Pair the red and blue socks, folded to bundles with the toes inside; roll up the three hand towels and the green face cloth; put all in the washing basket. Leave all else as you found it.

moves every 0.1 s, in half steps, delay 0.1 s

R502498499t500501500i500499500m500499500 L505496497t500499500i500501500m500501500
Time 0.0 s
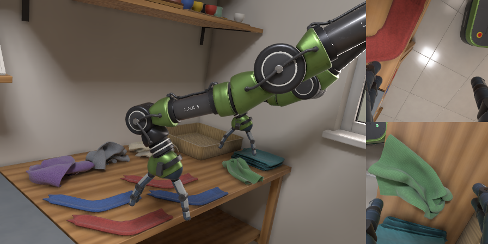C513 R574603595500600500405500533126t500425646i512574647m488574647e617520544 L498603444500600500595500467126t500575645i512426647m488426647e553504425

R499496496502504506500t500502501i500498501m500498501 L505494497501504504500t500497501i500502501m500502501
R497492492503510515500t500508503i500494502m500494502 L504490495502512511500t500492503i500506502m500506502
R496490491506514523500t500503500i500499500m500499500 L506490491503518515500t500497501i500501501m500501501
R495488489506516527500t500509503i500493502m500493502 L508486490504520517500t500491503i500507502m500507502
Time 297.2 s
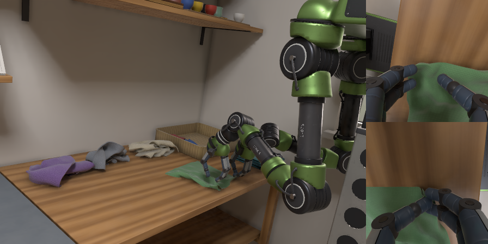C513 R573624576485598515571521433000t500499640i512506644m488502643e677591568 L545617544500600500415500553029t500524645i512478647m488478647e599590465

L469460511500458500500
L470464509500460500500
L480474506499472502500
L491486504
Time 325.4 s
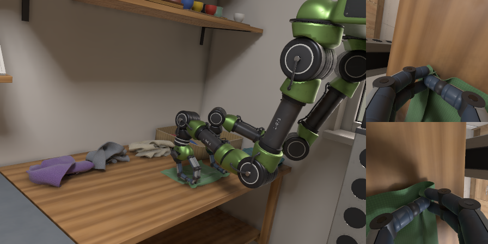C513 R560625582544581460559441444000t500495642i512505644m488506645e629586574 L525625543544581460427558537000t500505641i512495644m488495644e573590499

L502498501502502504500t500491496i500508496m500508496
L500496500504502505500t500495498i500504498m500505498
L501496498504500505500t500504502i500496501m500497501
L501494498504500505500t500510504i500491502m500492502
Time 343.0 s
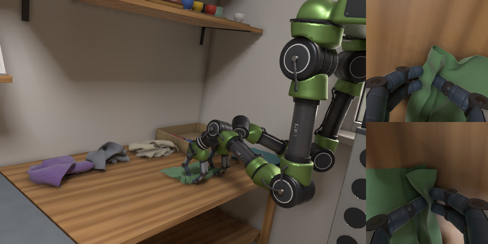C513 R552627582496600504573506432000t500494639i512510642m488509643e651592566 L526627554496600503417495555014t500516643i512485645m488485645e594592476

R498498503t500505499i500495499m500493498 L498498503t500481491i500516494m500516494
R498498503t500504500i500496500m500493499 L498498503t500483493i500514495m500514495
R498500503t500503500i500497500m500494499 L498500503t500490496i500509497m500509497
R499500502t500502501i500498500m500495499 L499500502t500493498i500508498m500507498
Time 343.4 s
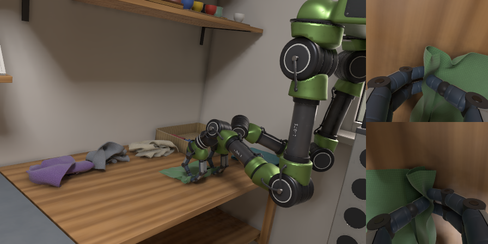C513 R551627582496600504573506432000t500495640i512508643m488509644e650592566 L526627555496600503417495555000t500507640i512491643m488492643e594592477

Rt500500501i500499500m500497499 Lt500495498i500507498m500506498
Rt500498502i500501501m500499500 Lt500497500i500505499m500504499
Rt500497502i500502501 Lt500499501i500503500m500502500
Rt500496503i500503502m500501501 Lt500501501i500501500m500500501
Rt500496502 Lt500502502i500500501m500499501
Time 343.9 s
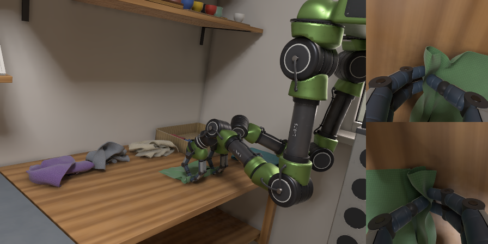C513 R551627583496600504573506432000t500494642i512508644m488509645e650592566 L525626555496600503417495555000t500508641i512491644m488492644e593592477

Rm500502501 Lt500503502
Rt500498501 Lt500503502i500499501m500498501
Ri500502501m500501501
Rt500499501 Lt500502501
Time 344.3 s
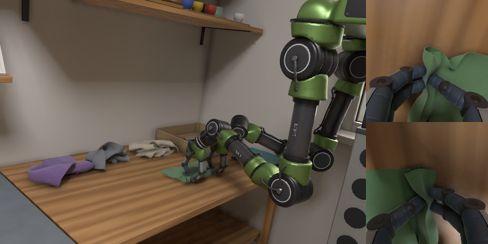C513 R551627583496600504573506432003t500489644i512510645m488510646e650592566 L525626555496600503417495555002t500510643i512491645m488491645e593592477

Li500499501m500499501
R500500500498500499500 L501500498498500499500t500502502m500499501
R499498502491500492500 L499498502491498492500t500502501i500499500
R498496503481500481500 L498498503483498482500
R494494506477500473500t500499500m500501500 L494496506476496475500i500499500m500499500
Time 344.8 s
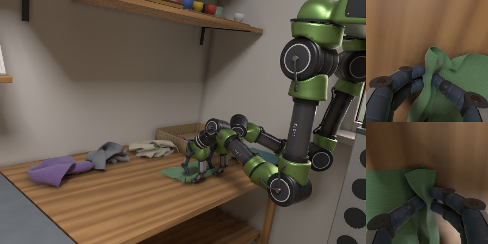C513 R551627583499600501573502432005t500488645i512511646m488511646e649592566 L525626555499600501416499554006t500512645i512489646m488489646e593592478

R494494506473500471500t500498500i500502500m500502500 L494496506473496471500t500502501i500498501m500498500
R494494506472500470500t500497500m500503500 L494494506472496470500t500503501i500497500m500497500
R495494504472500470500 L494494506472496470500t500502501i500498500m500498500
R495494504472500470500 L494494506472496470500t500503501
